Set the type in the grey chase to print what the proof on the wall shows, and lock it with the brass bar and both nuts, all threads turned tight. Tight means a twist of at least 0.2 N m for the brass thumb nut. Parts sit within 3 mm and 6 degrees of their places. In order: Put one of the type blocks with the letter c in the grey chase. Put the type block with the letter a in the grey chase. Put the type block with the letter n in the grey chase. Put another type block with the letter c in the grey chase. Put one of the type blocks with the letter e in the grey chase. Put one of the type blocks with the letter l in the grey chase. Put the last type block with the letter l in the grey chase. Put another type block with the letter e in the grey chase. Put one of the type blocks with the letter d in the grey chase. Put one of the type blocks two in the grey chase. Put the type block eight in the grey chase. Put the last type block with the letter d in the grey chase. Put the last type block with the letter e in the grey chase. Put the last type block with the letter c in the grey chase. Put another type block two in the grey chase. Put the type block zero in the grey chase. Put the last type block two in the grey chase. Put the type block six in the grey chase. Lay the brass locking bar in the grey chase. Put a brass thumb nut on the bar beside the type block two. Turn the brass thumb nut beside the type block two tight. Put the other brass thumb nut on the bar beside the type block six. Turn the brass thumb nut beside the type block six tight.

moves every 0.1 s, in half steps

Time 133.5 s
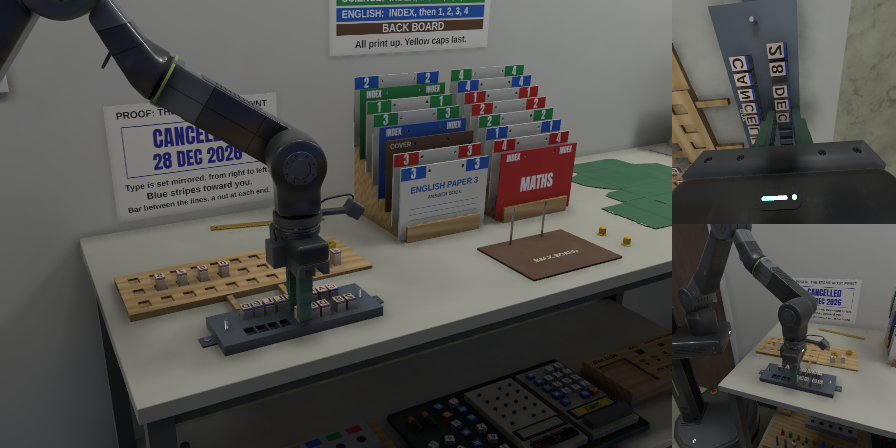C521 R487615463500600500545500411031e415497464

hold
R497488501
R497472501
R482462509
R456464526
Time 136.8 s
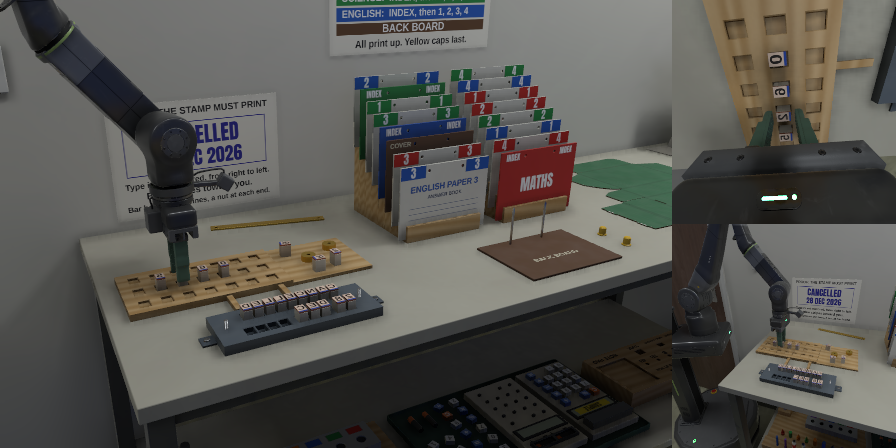C521 R435615495500600500545500411031e386479481

hold
hold
R498498499500500500469
hold
hold
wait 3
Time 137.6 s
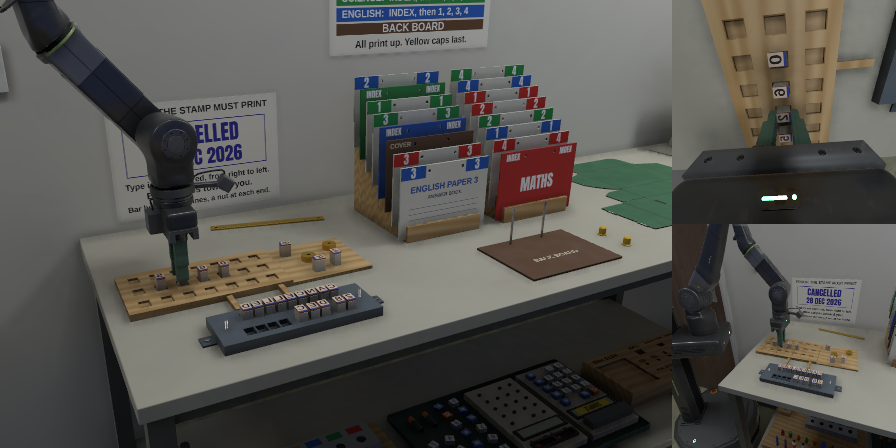C521 R435615495500600500545500411019e386479481

R498496499
R498482499
R498466499
R503456495
R512456489
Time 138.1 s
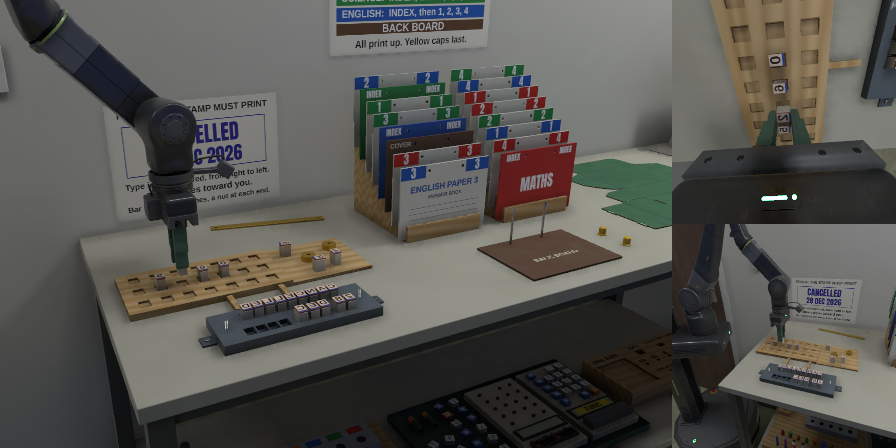C521 R436608495500600500545500411019e382476478

R535468470
R556480453
R574492442
R581496434
R583500431
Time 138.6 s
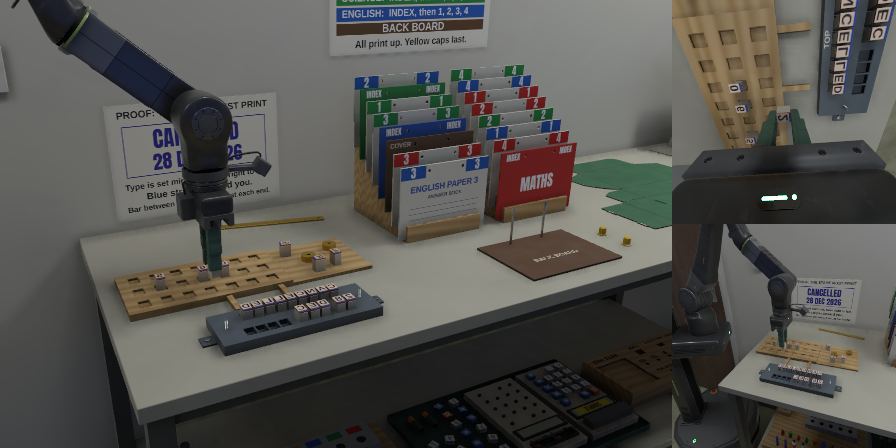C521 R454605481500600500545500411019e389478471

R582498433
R584498434
R581498434
R572504440
R560508451
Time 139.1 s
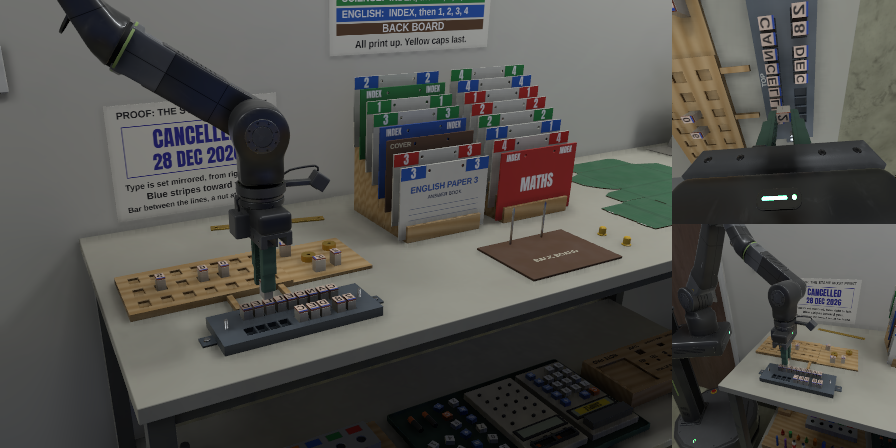C521 R476605464500600500545500411019e403486464

R543512466
R525514478
R510508490
R501502498
hold
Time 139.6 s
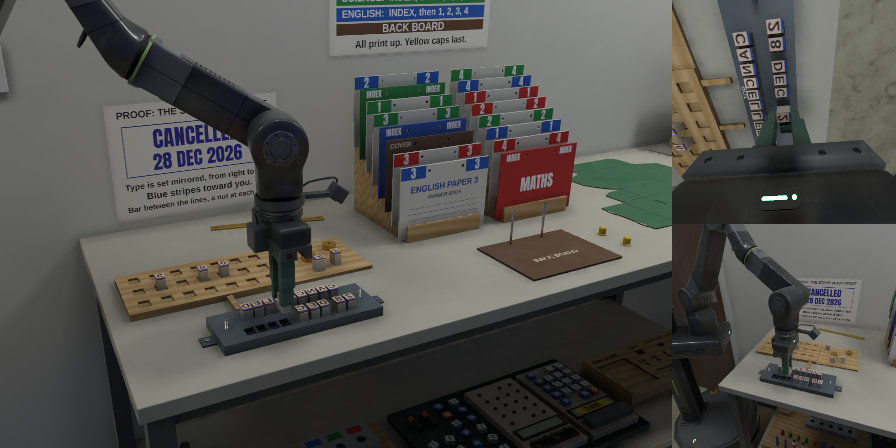C521 R481608460500600500545500411019e409490461

R497498501
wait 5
R497496501
hold
R497498501
hold
R497500501
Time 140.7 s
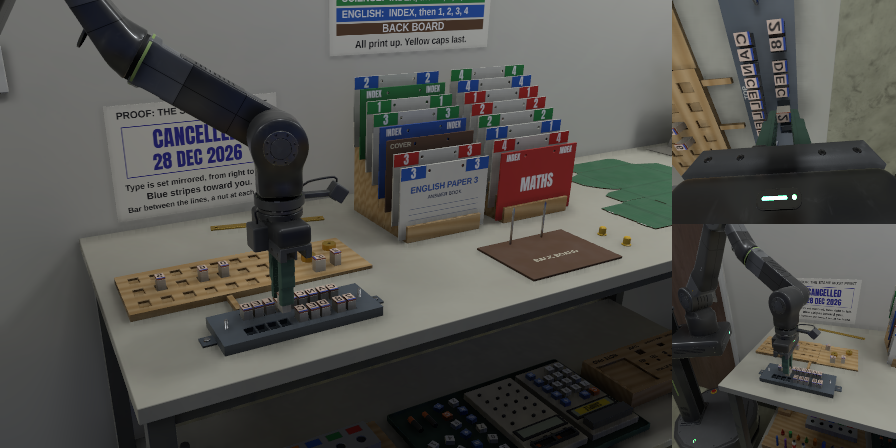C521 R481608460500600500545500411019e409490462

R497510501
R496522499
R497526498
R498522499
R497518501
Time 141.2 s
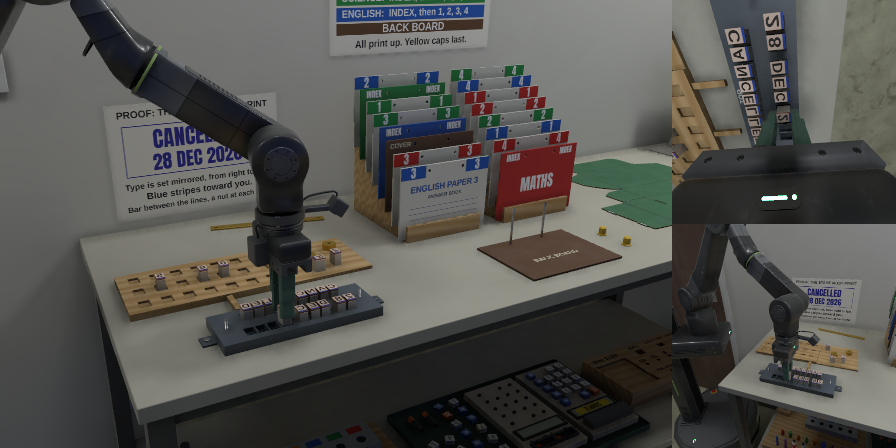C521 R481613460500600500545500411019e411493462

R497514501
R497508501
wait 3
R498498499500500500512
hold
hold
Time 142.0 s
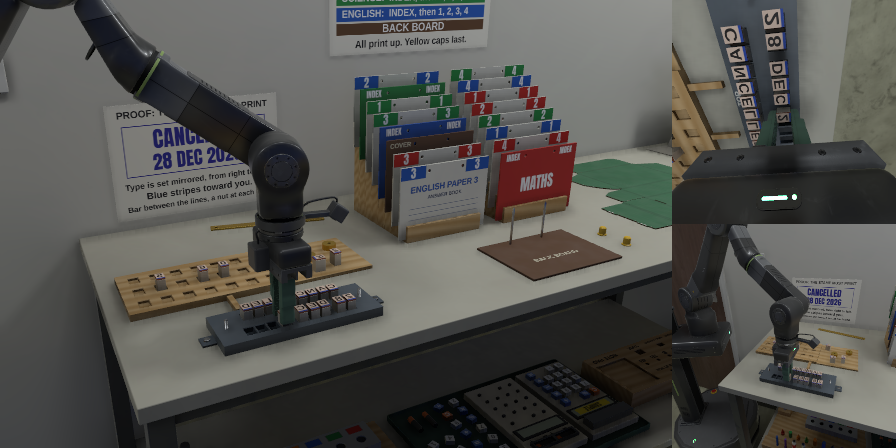C521 R481615460500600500545500411019e412494462

hold
hold
hold
R497488501
R497474501
R487464515
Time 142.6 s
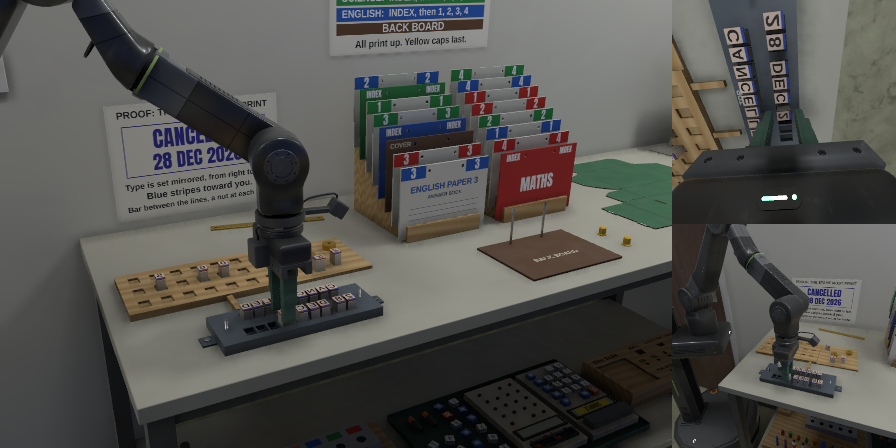C521 R481613460500600500545500411031e411493462

R470462540
R454470563
R445484576
R442494581
R441498583
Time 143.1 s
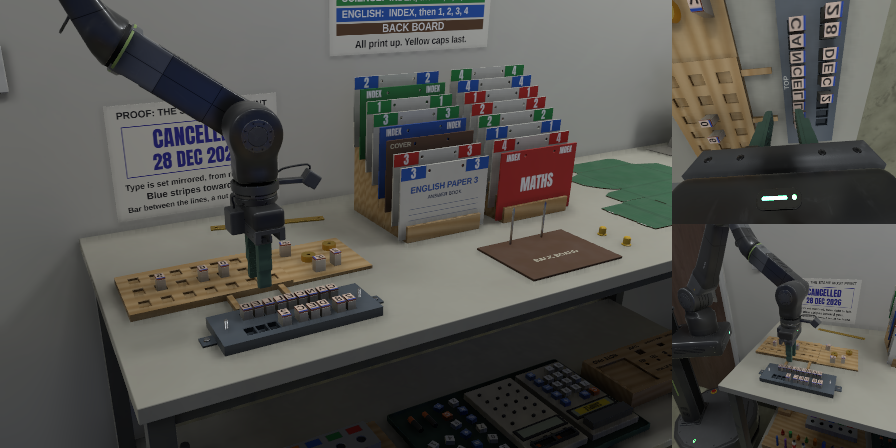C521 R469607477500600500545500411031e401486470

R442498584
R442498584
R444500578
R450504570
R459510557
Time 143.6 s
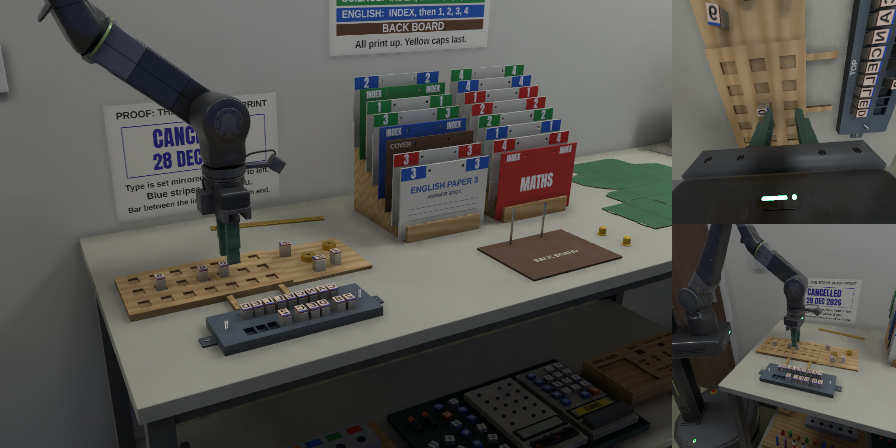C521 R455608498500600500545500410031e392483480

R471516539
R484516520
hold
hold
hold
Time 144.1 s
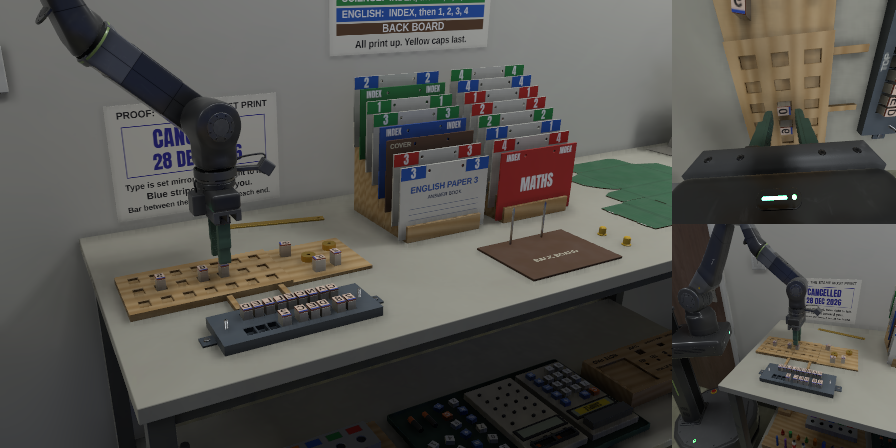C521 R451611504500600500545500411031e392484483

hold
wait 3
R498510499
R498522499
R500522500
R498514499
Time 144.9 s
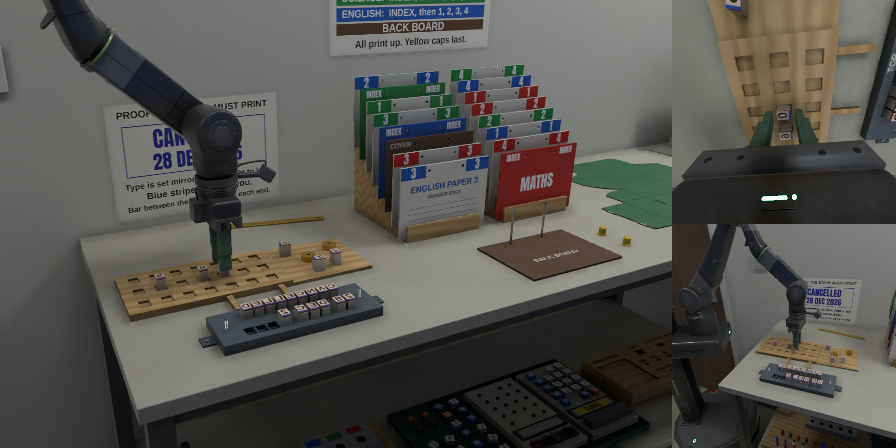C521 R451614504500600500545500411031e393486485

R498506499
hold
hold
R497498501500500500469
hold
hold
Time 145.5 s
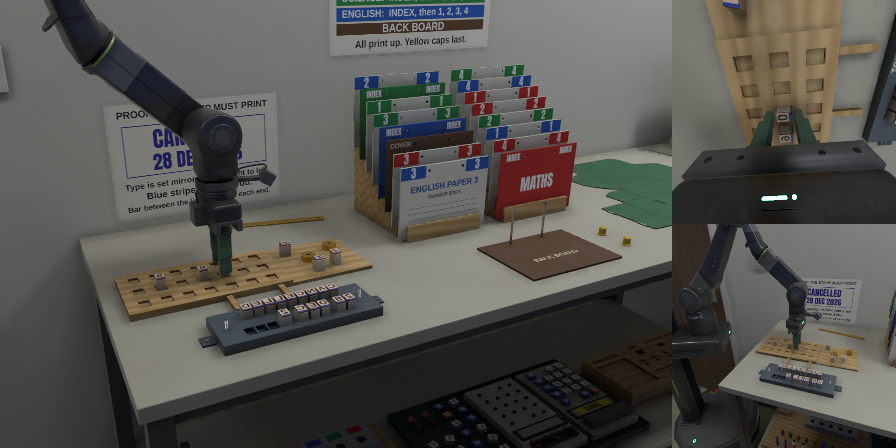C521 R451615504500600500545500411019e394486485

hold
R498496499
R498482499
R499466497
R502456494
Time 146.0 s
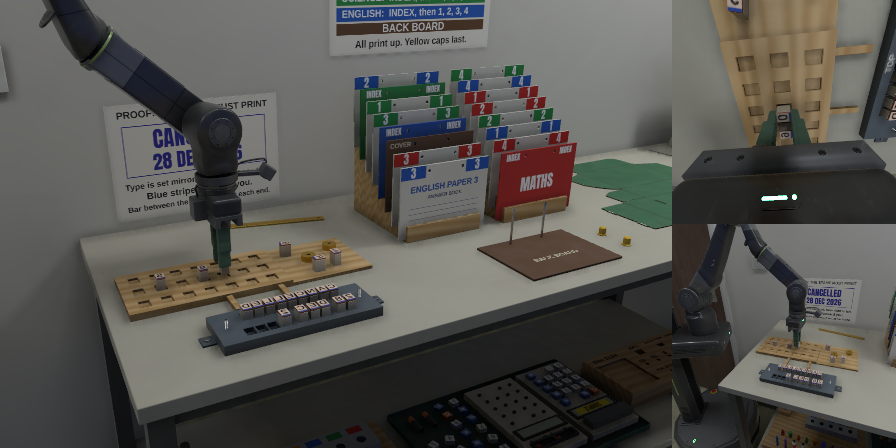C521 R451612504500600500545500411019e392484484

R506458485
R520468460
R533480433
R541490422
R543496420
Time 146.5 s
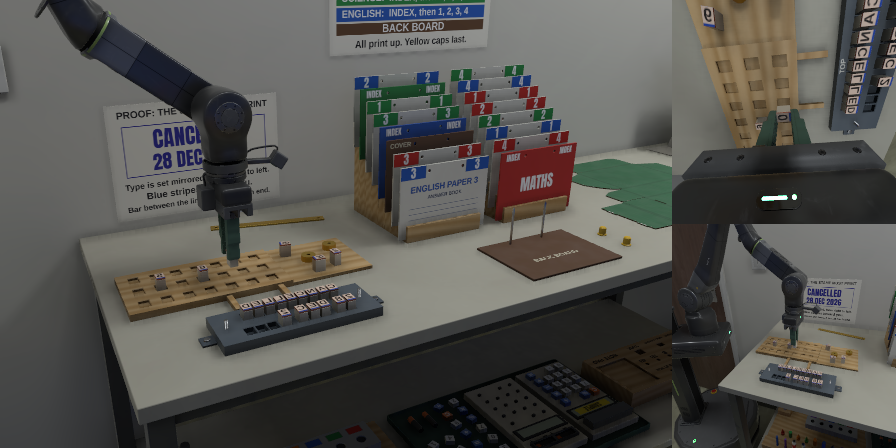C521 R458605491500600500545501411019e393482476

R541500419
R541498419
R543498420
R541500422
R538502427
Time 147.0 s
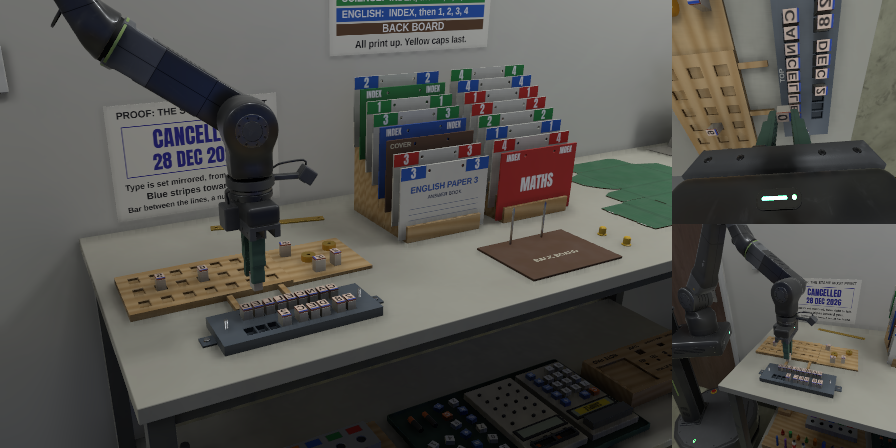C521 R469605472500600500545500411019e401485466

R534506433
R525512449
R514514469
R505510486
hold
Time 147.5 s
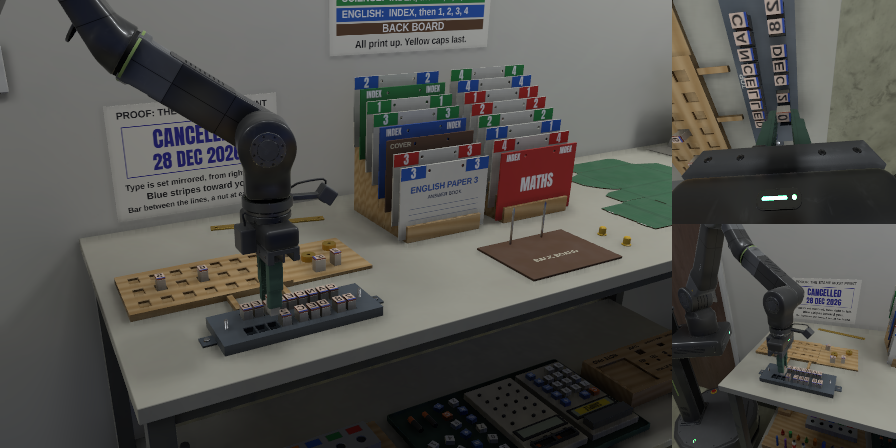C521 R477608458500600500545500411019e407488460

hold
hold
R498498499
R498504499
R497516501
R496524499
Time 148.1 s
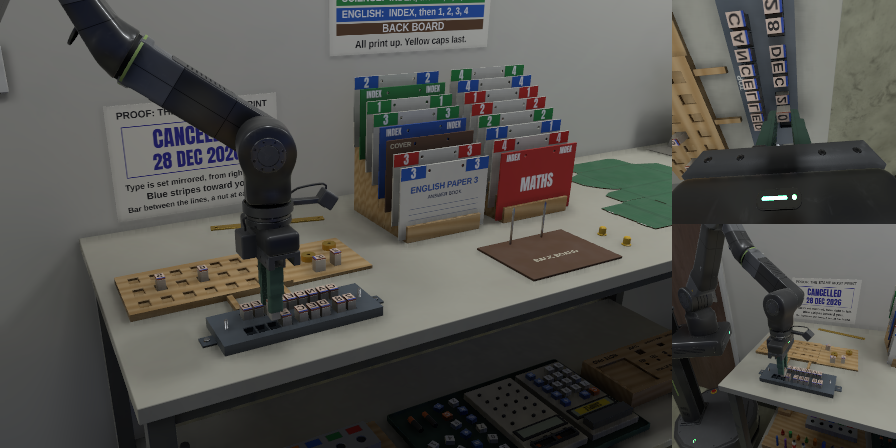C521 R477610458500600500545500411019e408489461

R496524499
R498520499
R498516499
R498512499
hold
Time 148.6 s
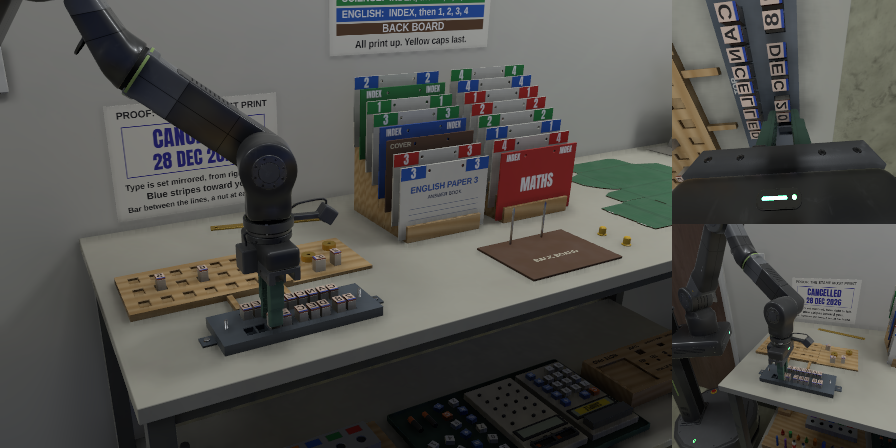C521 R477615458500600500545500411019e410492461

hold
hold
R497498501498500499512
hold
hold
hold
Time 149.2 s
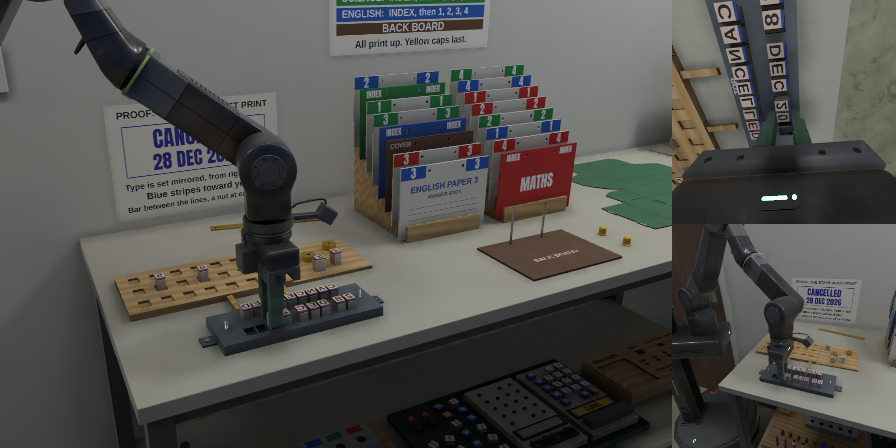C521 R477615458500600499545499410030e410492461

hold
hold
R497490498
R497474498
R503462517
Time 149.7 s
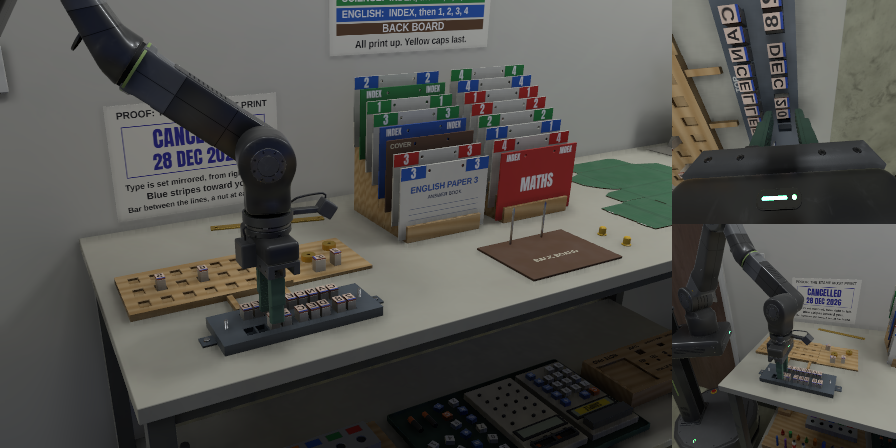C521 R477612458500600499545499410031e409491461

R516462547
R528472572
R532486585
R534494591500498500500
R536498593
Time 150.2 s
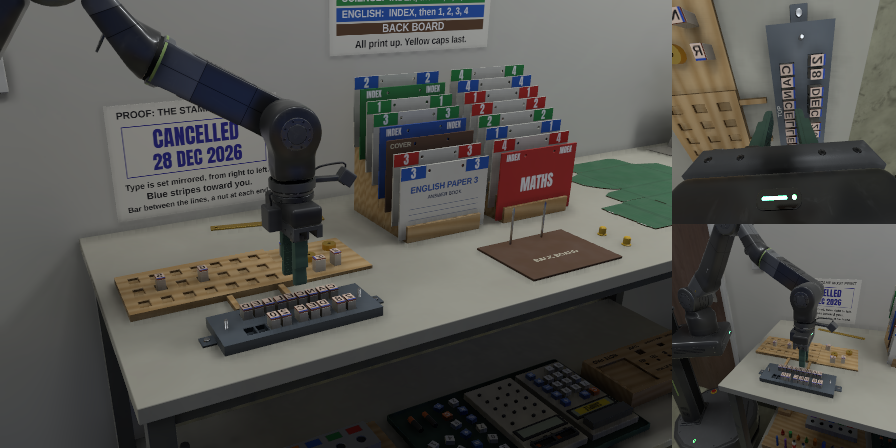C521 R485607479500600499545499411031e410494470

R536498593501498498500
R533498593
R533498593
R534498591
R532500587500498500500
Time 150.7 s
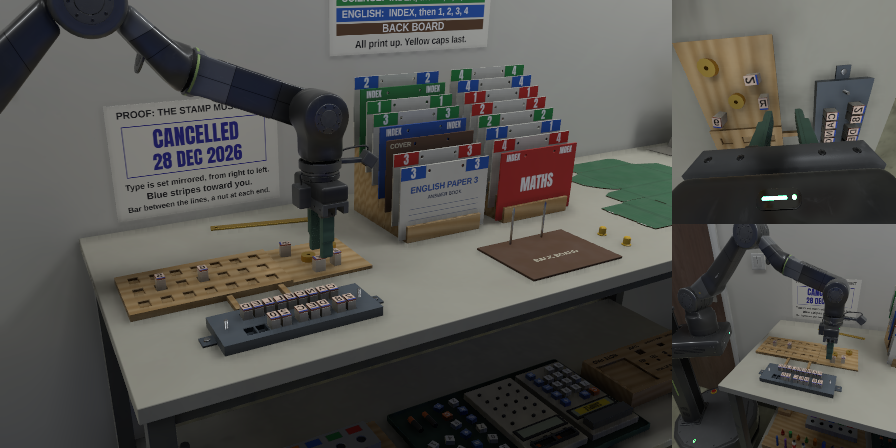C521 R495607504500600499546499411031e414504483

R530504581
R525510563
R515516542503498499500
R507514522
R502506508501500498500
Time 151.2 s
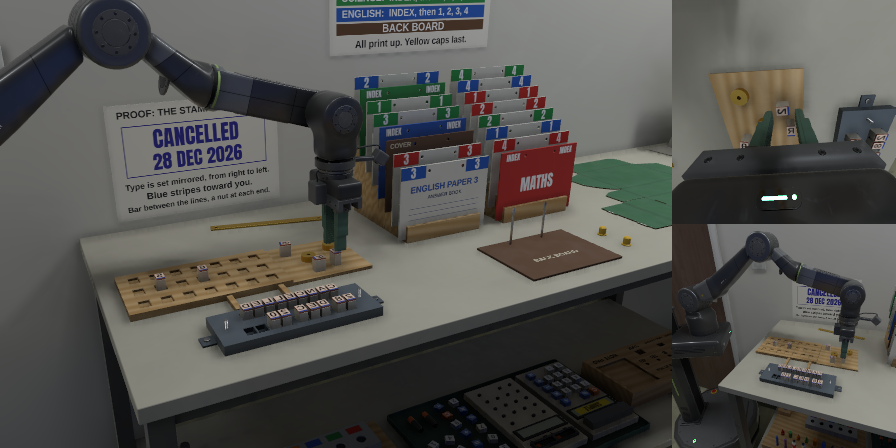C521 R500611517500600500547500412031e418515491

hold
hold
hold
R497510501
R497520501
R497522501
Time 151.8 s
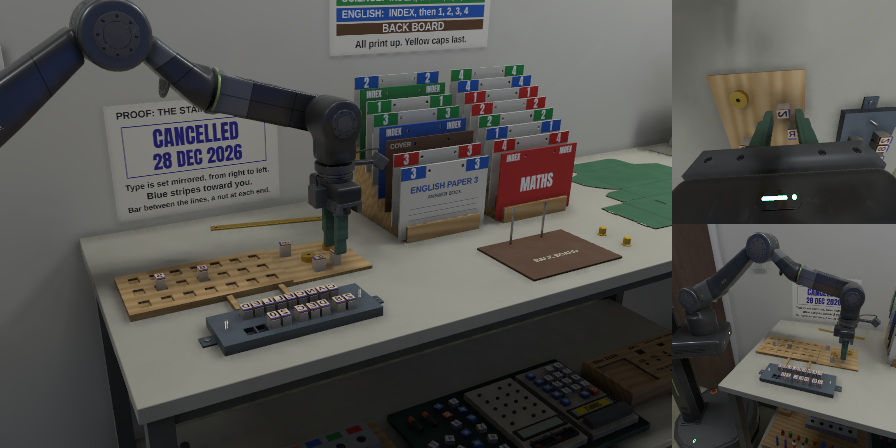C521 R500613517500600500547500412031e419517491

R497514501
hold
hold
R498498499500500500469
hold
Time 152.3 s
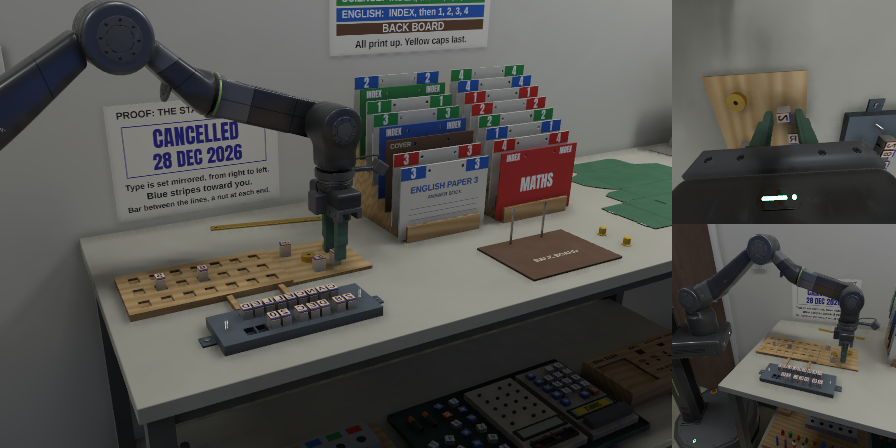C521 R500615517500600500547500412031e419518492

hold
hold
hold
hold
R496494499
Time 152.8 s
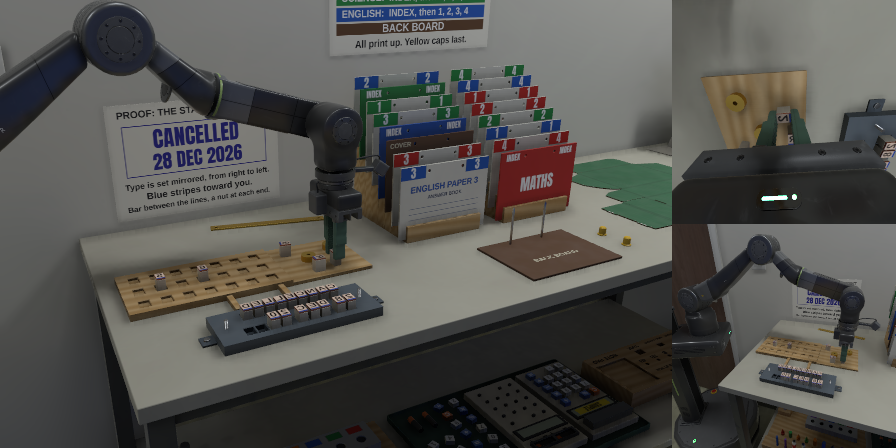C521 R500615517500600500547500412019e419518492

R496480499
R496466499
R495456494
R490456483
R481466458
